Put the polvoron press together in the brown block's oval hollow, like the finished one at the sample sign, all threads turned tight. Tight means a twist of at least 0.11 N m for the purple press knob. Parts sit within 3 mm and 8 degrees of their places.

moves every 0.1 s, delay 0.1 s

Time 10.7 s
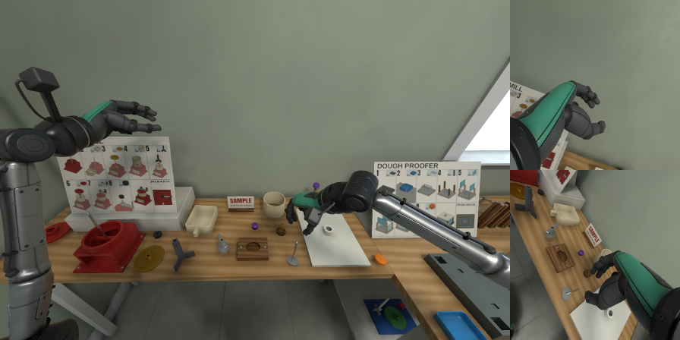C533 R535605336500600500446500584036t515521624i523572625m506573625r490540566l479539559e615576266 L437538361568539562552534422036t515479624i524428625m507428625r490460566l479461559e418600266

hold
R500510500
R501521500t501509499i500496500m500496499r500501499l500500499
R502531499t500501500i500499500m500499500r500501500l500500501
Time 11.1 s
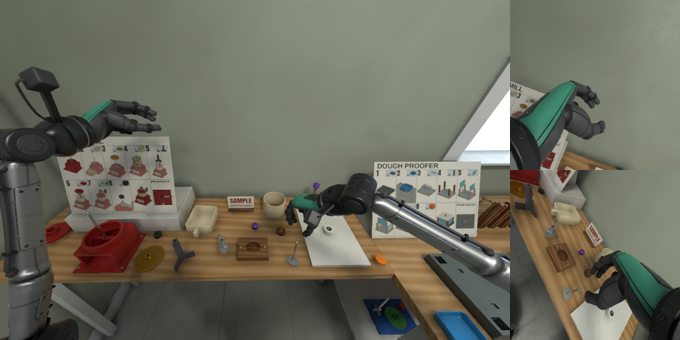C533 R535608336500600500445500584036t515521624i523572625m506572625r490540566l479539559e615576266 L437538361568539562552534422036t515479624i524428625m507428625r490460566l479461559e418600266

R502535500t500503500i500496500m500496500l500500501
R501537500t499501501i500496500m500497501r500500501
R500537499500500500500t500501500i500498500m500498500
R500536499t501517495i499492498m500492497r500500498l500500498
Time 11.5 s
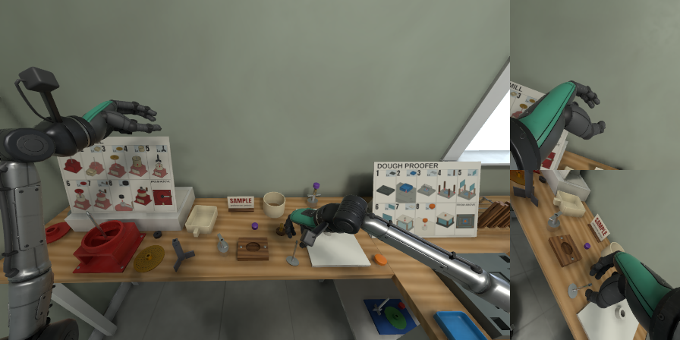C533 R536623336500600500445500584027t515526624i523568625m506568625r490541566l479539560e614580262 L437538361568539562552534422036t515479624i524428625m507428625r490460566l479461559e418600266

R500533499t500501500i500499500m500499500r500499500l500499500
R500525500t501509498i500496499m500496499r500500499l500500499
R500518500t502516495i499492498m500492498r500500497l501500498
R500509500t500495502i500502501m500502501r500500501l501500500
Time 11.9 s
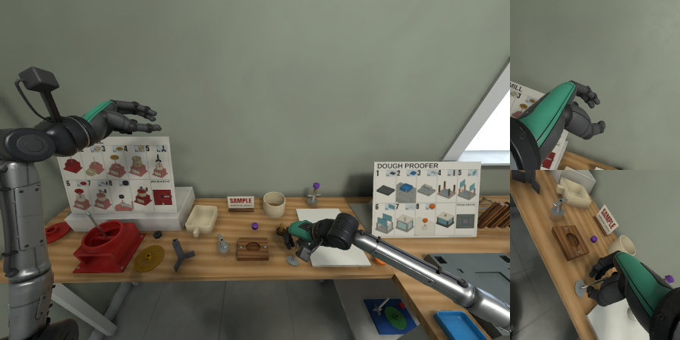C533 R536635336500600500445500584015t516534622i523564624m506564624r490540565l478539559e613584260 L437538361568539562552534422036t515479624i524428625m507428625r490460566l479461559e418600266

Rt499489503
Rt498484504i501507502r500500502l500500502
Rt499493501
Rt500498500
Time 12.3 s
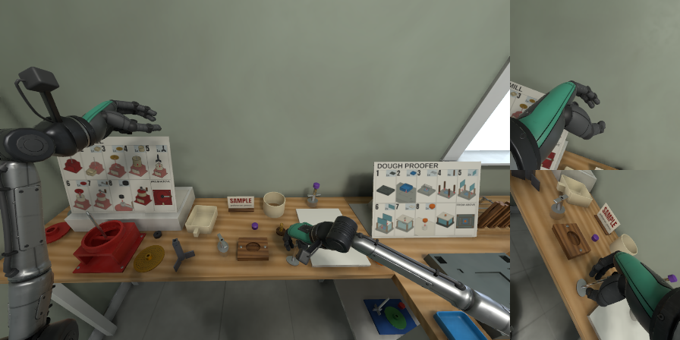C533 R536637336500600500445500584024t515527624i523566625m506567625r490540566l479539560e612585259 L437538361568539562552534422036t515479624i524428625m507428625r490460566l479461559e418600266

hold
hold
R501500501
R502500502t500503500i500497500m500498500
Rt500505500i500495500m500495500
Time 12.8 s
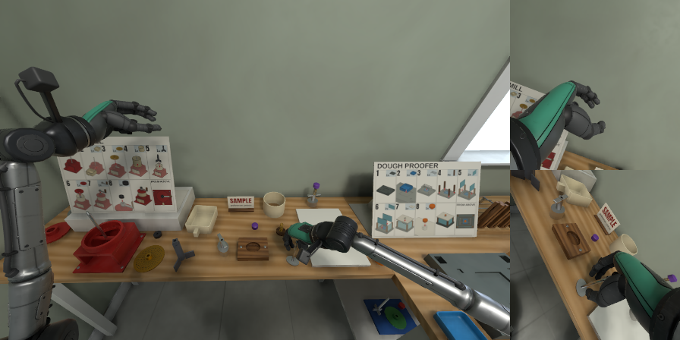C533 R536637337500600500445500584025t515527624i524566625m506567625r490540566l479539560e612585259 L437538361568539562552534422036t515479624i524428625m507428625r490460566l479461559e418600266

Ri500495500
Rt500504500i500494500m500495500
R500500500t500504500i500495500m500495500
Rt500504500i500494500m500495500
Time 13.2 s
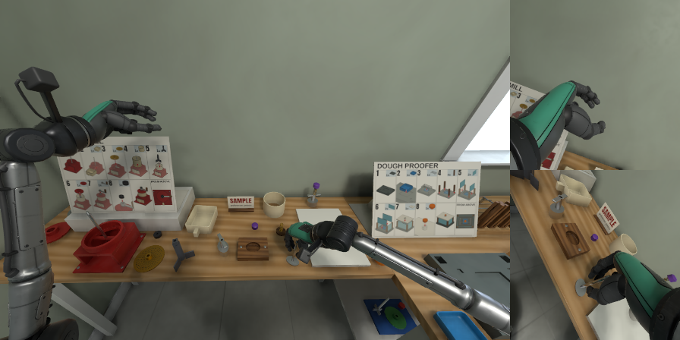C533 R536637337500600500445500584014t515532624i524560626m506561625r490540566l479539560e612585260 L437538361568539562552534422036t515479624i524428625m507428625r490460566l479461559e418600266

Rt500504500i500494500m500495500
Rt500504500i500494500m500495500
Rt500504500i500495500m500495500
Rt500504500m500495500
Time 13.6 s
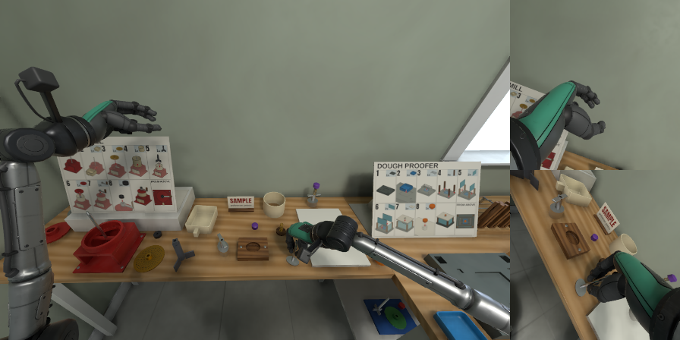C533 R536637337500600500445500584003t515536624i524553626m506555625r490540566l479539560e612585260 L437538361568539562552534422036t515479624i524428625m507428625r490460566l479461559e418600266

Rt500501499i500498499m500500499l500500499
Rr500500499
Rt500503499i499498499m500500499r500500498l500500498
Ri499497499
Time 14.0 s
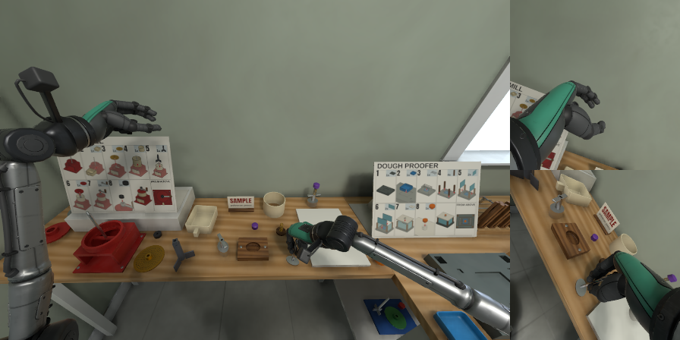C533 R536637337500600500445500584000t515537624i524552625m506553624r490540565l478539559e612585260 L437538361568539562552534422036t515479624i524428625m507428625r490460566l479461559e418600266

R500499500
R500495500
R500489500m500499500r500501499
R500483500
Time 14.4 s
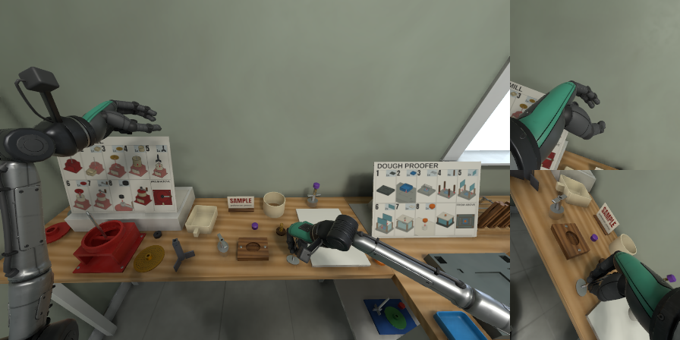C533 R536636337500600500445500584000t515539624i524550625m506553625r490540564l478539558e612584260 L437538361568539562552534422036t515479624i524428625m507428625r490460566l479461559e418600266

R500480500i500498500
R500482500
R500485500
R501492500
